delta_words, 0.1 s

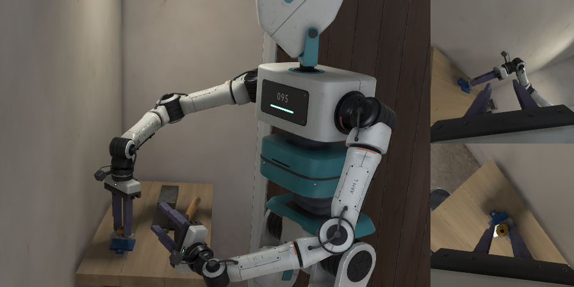R -253 737 1560, 0 100 0, -68 0 74, 42. L -123 623 1399, -59 -20 78, 28 -96 -3, 60. Base. Camera 1533, 1 28 96, 100 -4 0

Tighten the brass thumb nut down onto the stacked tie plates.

R ccw 27 L right 0 B500500500
